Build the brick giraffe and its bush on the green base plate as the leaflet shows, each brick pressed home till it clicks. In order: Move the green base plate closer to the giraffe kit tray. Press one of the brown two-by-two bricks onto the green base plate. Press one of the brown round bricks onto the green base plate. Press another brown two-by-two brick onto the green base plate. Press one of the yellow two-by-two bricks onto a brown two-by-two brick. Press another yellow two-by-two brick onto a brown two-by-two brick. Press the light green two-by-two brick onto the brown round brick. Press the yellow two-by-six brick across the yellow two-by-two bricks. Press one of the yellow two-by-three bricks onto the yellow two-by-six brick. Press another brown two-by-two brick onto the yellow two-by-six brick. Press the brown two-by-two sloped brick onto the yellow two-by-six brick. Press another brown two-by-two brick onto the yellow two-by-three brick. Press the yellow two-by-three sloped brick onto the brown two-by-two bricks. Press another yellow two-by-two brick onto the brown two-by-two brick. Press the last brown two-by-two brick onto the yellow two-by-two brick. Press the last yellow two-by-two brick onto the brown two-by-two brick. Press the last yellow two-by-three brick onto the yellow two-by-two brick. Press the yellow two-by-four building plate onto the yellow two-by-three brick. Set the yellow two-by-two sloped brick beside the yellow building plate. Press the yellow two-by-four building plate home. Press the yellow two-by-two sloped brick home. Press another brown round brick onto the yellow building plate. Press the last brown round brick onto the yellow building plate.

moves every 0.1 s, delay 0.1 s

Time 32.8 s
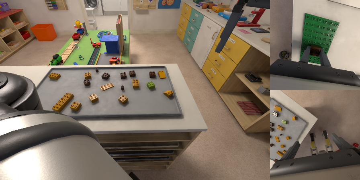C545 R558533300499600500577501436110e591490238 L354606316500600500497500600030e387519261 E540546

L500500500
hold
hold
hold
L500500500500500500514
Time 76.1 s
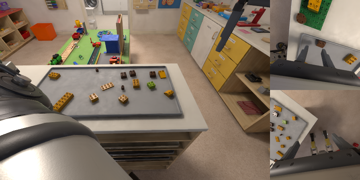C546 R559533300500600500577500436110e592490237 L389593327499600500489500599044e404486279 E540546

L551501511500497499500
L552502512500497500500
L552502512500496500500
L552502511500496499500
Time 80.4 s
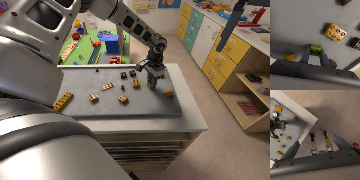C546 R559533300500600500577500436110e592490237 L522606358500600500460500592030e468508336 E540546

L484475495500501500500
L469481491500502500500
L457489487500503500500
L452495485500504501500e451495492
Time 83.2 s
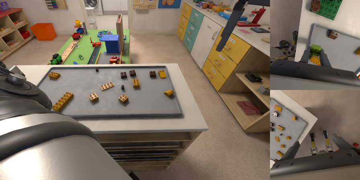C546 R559533300500600500577500436110e592490237 L397591317501600500492500600030e405483269 E540546

L453498486500504501500e494506493
L452498484500504500500e487513484
L456499486500504500500e486516485
L465504489
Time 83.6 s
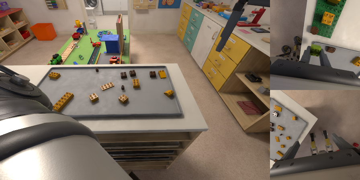C546 R559533300500600500577500436110e592490237 L378590311500600500497500600030e404484268 E540546

L477509493500502500500
L489507497
L497503499
L500501500
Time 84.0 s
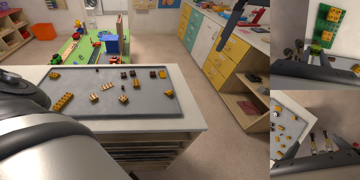C546 R559533300500600500577500436110e592490237 L367593307501600500500500600030e400490265 E540546

L501501500
hold
hold
L500504500499500501500
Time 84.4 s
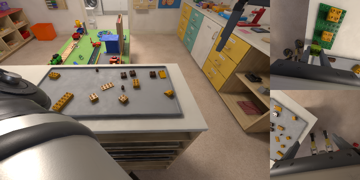C546 R559533300500600500577500436110e592490237 L367593307500600500500500600030e400490265 E540546

L500507500
L500509500
L500509500
L499508500
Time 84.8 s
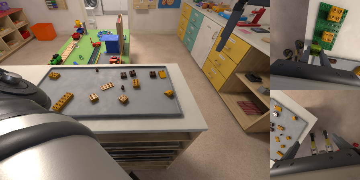C546 R558533300500600500577500436110e592490237 L367596307500600499500501600030e399491267 E540546

L499508501
L500507501
L501506500
L500505499
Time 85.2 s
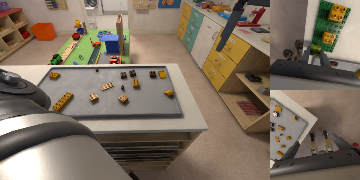C546 R558533300500600500577500436110e592490237 L367599308499600499500501600030e398493268 E540546

L500505500
L500508500
L500513500
L500512500
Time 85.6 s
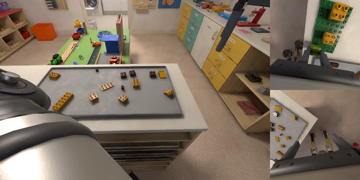C545 R558533300500600500577500436110e592490237 L366601308499600500500500600030e397494269 E540546

L501510500
L501506500
L501501500
L500500500
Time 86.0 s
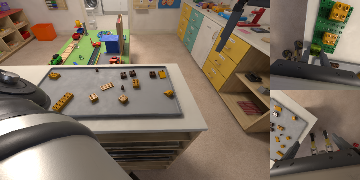C545 R558533300500600500577500436110e592490237 L366601308499600500500500600030e397494269 E540546

hold
hold
hold
L501500500500500500514
hold
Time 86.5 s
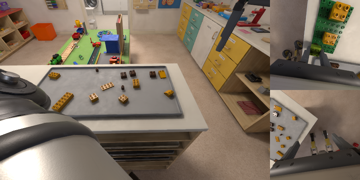C546 R559533300500600500577500436110e592490237 L366601307499600500500500600030e397494268 E540546

hold
hold
L499494500
L499483500
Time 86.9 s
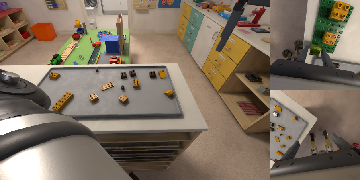C546 R558533300500600500577500436110e592490237 L367601307499600500500500600044e397493268 E540546

L507477503500496500500
L521481508500488500500
L531490513500480500500
L538498515500475500500
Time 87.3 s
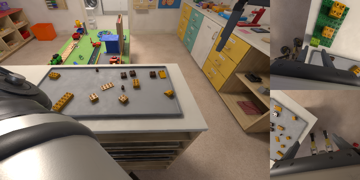C546 R558533300500600500577500436110e592490237 L372593310499600500488500599044e401487268 E540546

L541503516500472499503
L542504517500471499500
L542504517500471500500
L542504517501472500500
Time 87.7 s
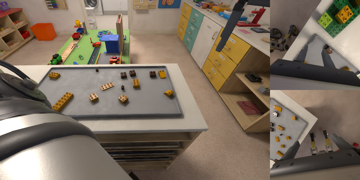C546 R559533300500600500577500436110e592490237 L390594317500600499448501585047e409480280 E540546

L542505516501472500500
L542505516500471499500
L541504517500472499500
L539503516501473500500
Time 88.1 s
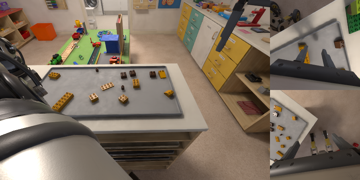C546 R558533300500600500577500436110e592490237 L409596325500600499417500556047e421476294 E540546

L532506513501478500500
L522509509500486500500
L512509505500493499500
L505504502501497499500
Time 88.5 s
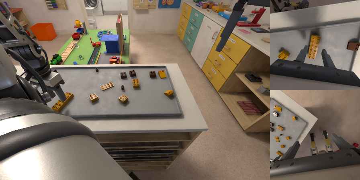C546 R558533300500600500577500436110e592490237 L421599330499600499405500531047e431476305 E540546

hold
L500500500500500500500
hold
hold
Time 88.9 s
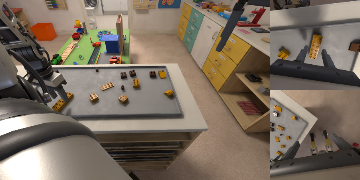C546 R558533300500600500577500436110e592490237 L422599330500600500404500529047e431477306 E540546

L500507501
L500515502
L500516502500501500500
L500513501
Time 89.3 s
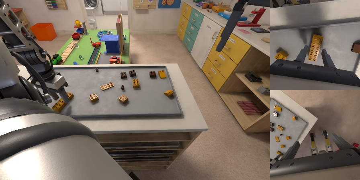C546 R559533300500600500577500436110e592490237 L422604330500600500404500529047e430479309 E540546

L500507500
hold
L500500500
L500500500500500500460
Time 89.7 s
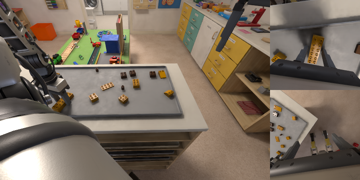C546 R559533300500600500577500436110e592490237 L422606331500600500405500530047e429482311 E540546

L500500500500500500460
L500500500500500500469
hold
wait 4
L500489500
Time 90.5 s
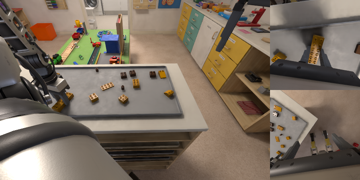C546 R559533300500600500577500436110e592490237 L422606331500600500405500530030e429482311 E540546

L498477500500501500500
L486475498500506500500e499483478
L472479495500513500500
L461486493500519500500
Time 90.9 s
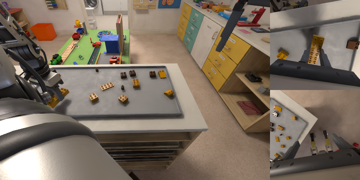C546 R558533300500600500577500436110e592490237 L418597330500600500407500536030e430477305 E540546

L455492491500522500500
L452496490499523500500
L451496490499524501500
L452495491500524501500
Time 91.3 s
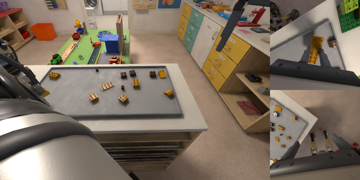C546 R559533300500600500577500436110e592490237 L398594326501600500424501565030e417478293 E540546

L452495491500524500500
L452496491500524500500
L452496491500524501500
L452495491500524501500
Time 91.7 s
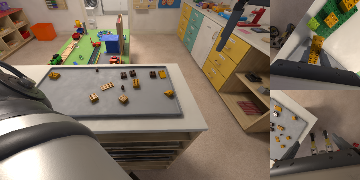C546 R559533300500600500577500436110e592490237 L377592322501600500452500588030e406484281 E540546

L452495491500524500500
L453496491500523500500
L456497492500522501500
L465501494500517501500
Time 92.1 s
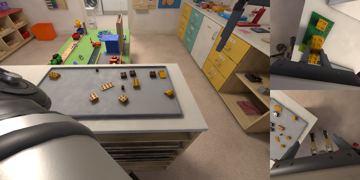C546 R559533300500600500577500436110e592490237 L356590317501600500485500599030e397494273 E540546

L476506495500511501500
L487506498500506501500
L496503500
L500502500500500500500
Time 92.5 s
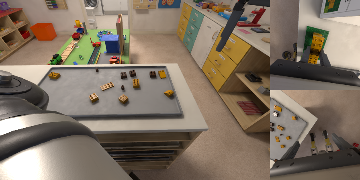C546 R559533300500600500577500436110e592490237 L347592316500600500501500600030e393502272 E540546

hold
hold
hold
L499502500
L499504500
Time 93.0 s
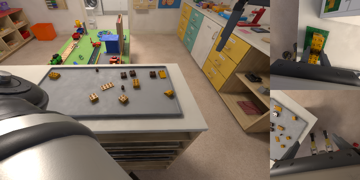C546 R559533300500600500577500436110e592490237 L347592316500600500500500600030e393502272 E540546

L499505500
L500505500
L500504500
L500504500
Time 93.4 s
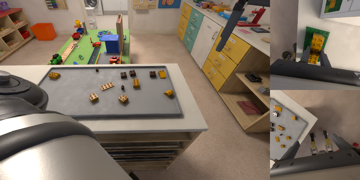C546 R558533300500600500577500436110e592490237 L346594316500600500500500600030e392503273 E540546

L500504500
L500506500
L500513500
L500520500
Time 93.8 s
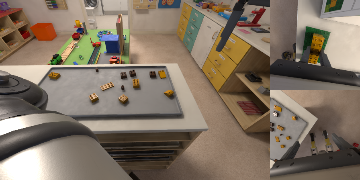C546 R558533300500600500577500436110e592490237 L346596316500600500500500600030e392504273 E540546

L501520500
L501518500499500500500
L501510500
L501503500
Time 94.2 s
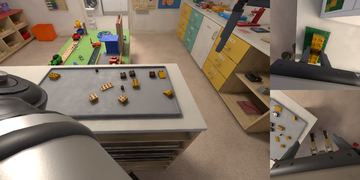C545 R558533300499600500577501436110e591490238 L345597316500600501500499600030e391506274 E540546

L501501500
hold
hold
hold
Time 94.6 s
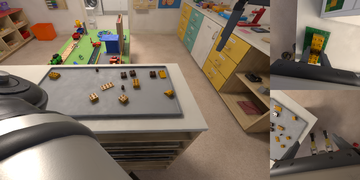C546 R559533300500600500577500436110e592490237 L346596316499600500500500600030e392504273 E540546

L500501500500500500514
hold
hold
hold
L500497500
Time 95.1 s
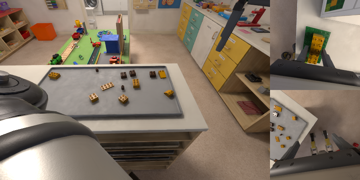C546 R558533300500600500577500436110e592490237 L347597316500600500500500600044e392504273 E540546

L500486500
L502476502
L511479515500502500500
L522490530500503500500
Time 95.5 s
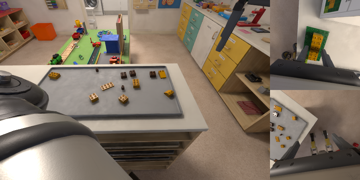C546 R559533300500600500577500436110e592490237 L347591316499600500500500600044e393501272 E540546

L529500540499504500500
L532505543500505500503
L533508544500505499500
L532508543500505499500
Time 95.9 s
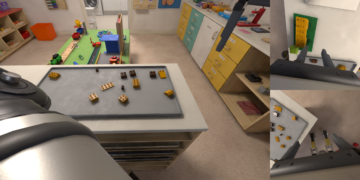C546 R559533300500600500577500436110e592490237 L358589332499600500506500600047e396499281 E540546

L532508543500505500500
L532507544501505500500
L532507544501505500500
L532508543500505500500
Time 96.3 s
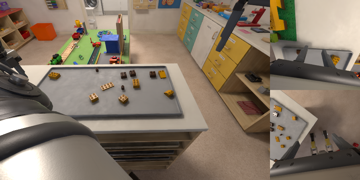C546 R558533300500600500577500436110e592490237 L372593351500600500514500599047e398503293 E540546

L531508542500505500500
L529508539501504500500
L522510530501503500500
L514511519
